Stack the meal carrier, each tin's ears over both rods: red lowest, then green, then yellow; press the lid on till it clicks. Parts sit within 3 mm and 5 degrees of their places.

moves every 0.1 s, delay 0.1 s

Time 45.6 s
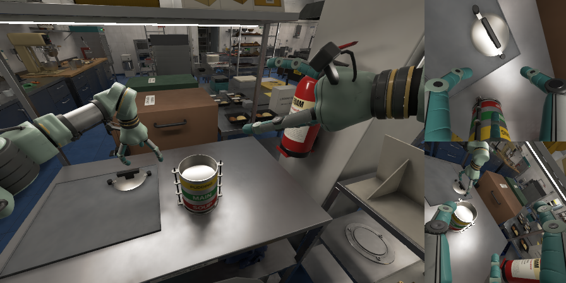C533 R530531329441536572567474569142t500418647i571541647m429541647e627541291 L428599376494598517470482594110t500557647i546474647m432460647e403550302

L451541512t500493500i481511497m521512504
L457539510499498500500t500502500i500499500m506504500
L467534507i505497500m505503498
L477527504t500503500m502501497
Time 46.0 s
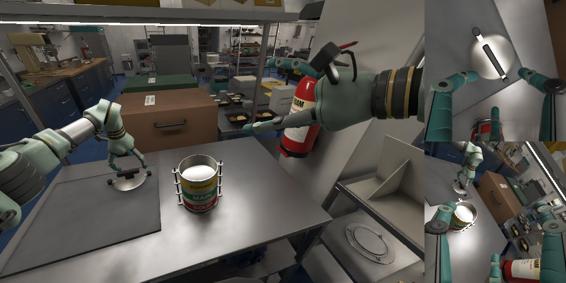C533 R530531329441536572567474569142t500418647i571541647m429541647e627541291 L411614381495599515468484594090t500553647i536479646m444468650e402558302

L487516502m506503498
Lt500497499m509505499
Lt500494500i494504500m506504501
Lt500479498i476514496m523514499
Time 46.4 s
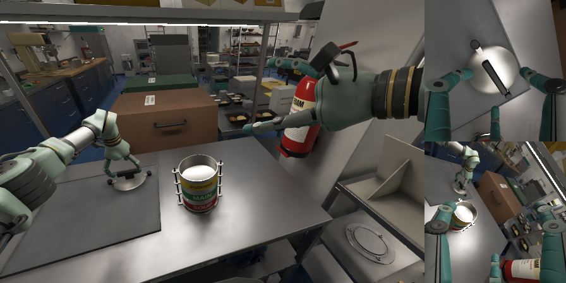C533 R530531329441536572567474569142t500418647i571541647m429541647e627541291 L405621383495599515468484593096t500556647i545474646m448470646e404562303

Lt500501500i499500500m502501500
Lt500505500i508495501m499499500
Lm493495500
hold
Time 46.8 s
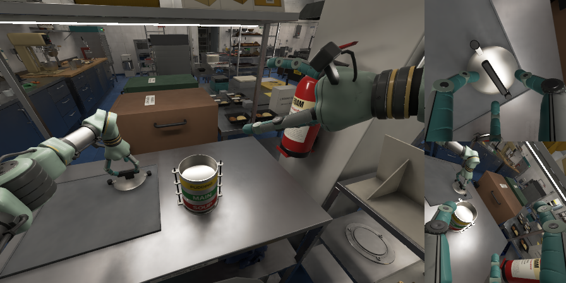C533 R530531329441536572567474569142t500418647i571541647m429541647e627541291 L405621383495599515468484593080t500550647i538478646m457475647e404562303

Lt500496500i495503500m504502500
L500501498t500488500i490506500m510506500
L500503499t500488500i490506500
L500505499t500488500i490506500m510506500
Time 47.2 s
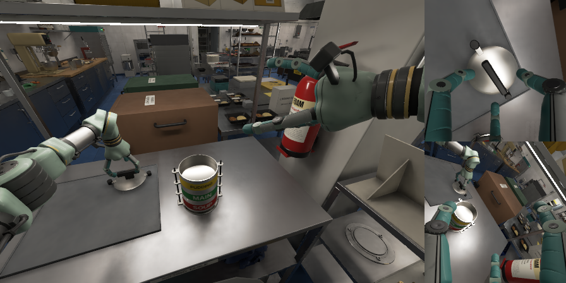C533 R530531329441536572567474569142t500418647i571541647m429541647e627541291 L405621383494599515468484593079t500548647i540477647m459476647e404562303

L500505499t500492500i497502500m507504500
L499506498t500495499i493504498m506504498
L499506498t500497500i496502500m503502500
L499506498t500497499i495503499m504503499
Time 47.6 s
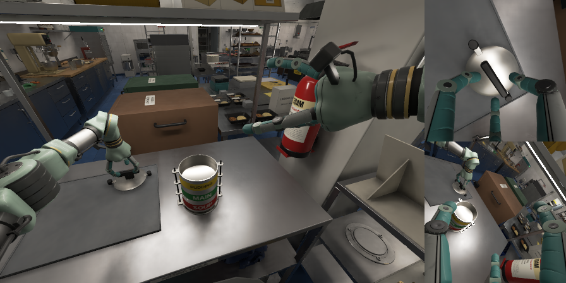C533 R530531329441536572567474569142t500418647i571541647m429541647e627541291 L405623383495599515468484593058t500536647i533481647m468481647e405563304

L500505499t500491498i490506497m510506497
L500505498t500499500i498501500m502501500
L500505498t500494499i493504498m507504498
L500506498t500502502i504498502m497498502
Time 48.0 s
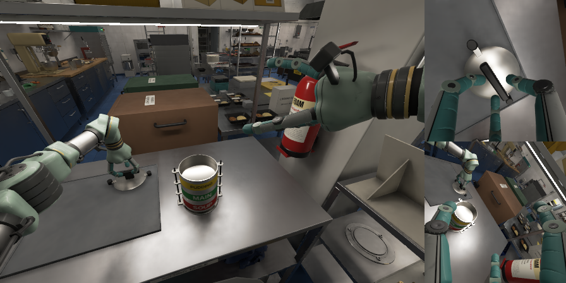C533 R530531329441536572567474569142t500418647i571541647m429541647e627541291 L405626384495599515468484593041t500530645i524486645m476486645e406565304

L499506498t500502501
L500506498i506497502
L500506497t500496500i497502500m503502500
L500505497
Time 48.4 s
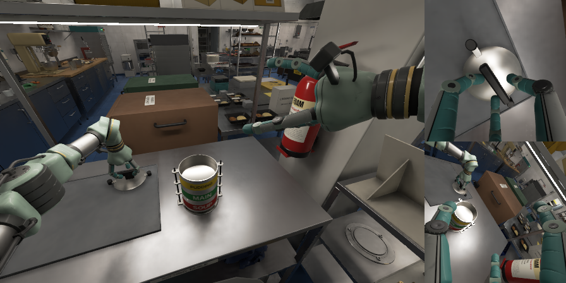C533 R530531329441536572567474569142t500418647i571541647m429541647e627541291 L405628384494599515468484593046t500532647i527485647m473484647e406566304

L500505497t500495500
Lt500495500i496502500m504502500
L500501498t500498499i498501499m502501499
Lt500494498i492505497m508505497
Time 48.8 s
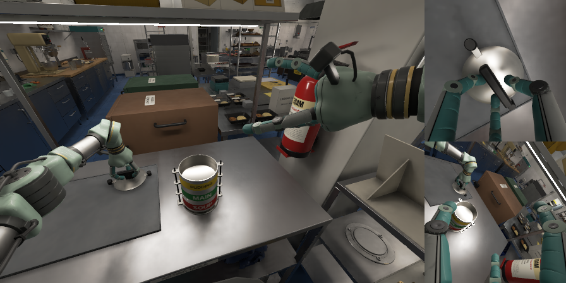C533 R530531329441536572567474569142t500418647i571541647m429541647e627541291 L405630383494599515468484593036t500526647i523487646m477487646e406567304

Lt500491496i488507495m511507495
Lt500488496i485509494m515509494
Lt500490496i488507494m512507494
Lt500490496i490507495m510507495
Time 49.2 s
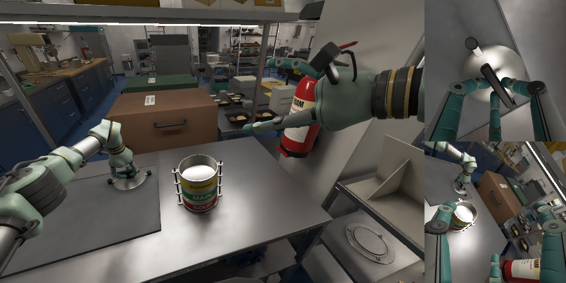C533 R530531329441536572567474569142t500418647i571541647m429541647e627541291 L405631384495599515468484593018t500519644i513491643m487491643e407568304

Lt500489496
hold
Lt500488496i494507497m506507497
Li494507496
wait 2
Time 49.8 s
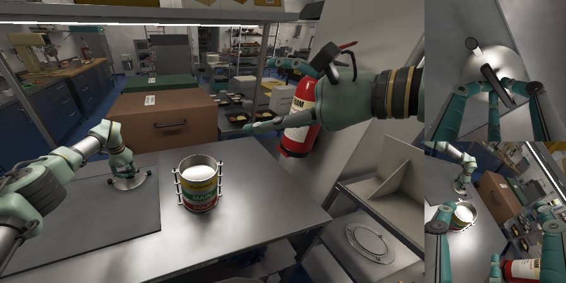C533 R530531329441536572567474569142t500418647i571541647m429541647e627541291 L405630384494599515468484593011t500519646i507492642m492492642e407567304

hold
hold
L500500497
hold
L500500496
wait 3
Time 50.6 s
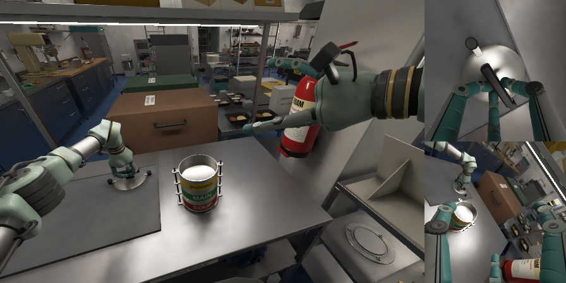C533 R530531329441536572567474569142t500418647i571541647m429541647e627541291 L405630383494599515468484593011t500519646i507492642m493492642e406568304

L500488497
L501475497
L507457496
L515446493
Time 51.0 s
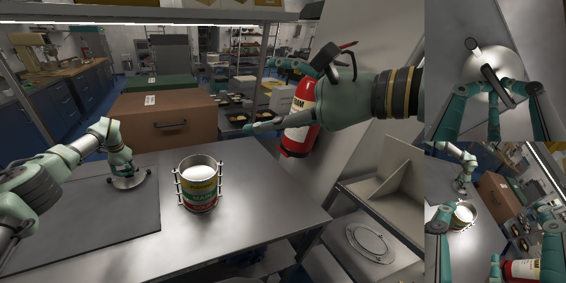C534 R530531329441536572567474569142t500418647i571541647m429541647e627541291 L406626383495599515468484593011t500519646i507492642m493492642e406566303

L527443489e496473499
L536444486500501499500
L542447484
L545448484500502500500
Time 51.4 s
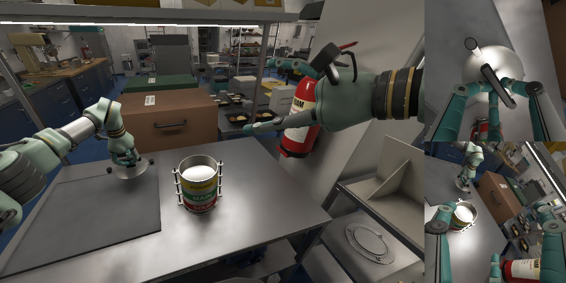C533 R530531329441536572567473569142t500418647i571541647m429541647e627541291 L415608380495599515469484594011t500519646i507492642m493492642e402557302

L547450483499502500500
L548452483499503500500
L550455481
L553459481500502500500
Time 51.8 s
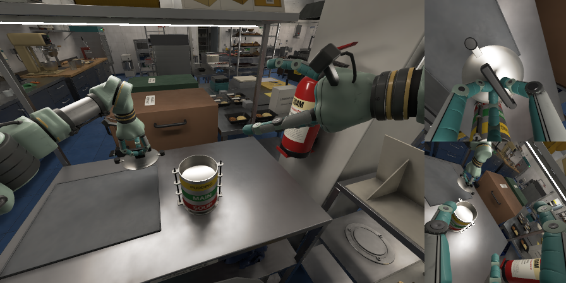C533 R530531329441536572567474569142t500418647i571541647m429541647e627541291 L431592375495599515471484594011t500519646i507492642m493492642e404547302

L556464480500502500500
L558469480500502500500
L560475479500502499500
L562480478500502499500
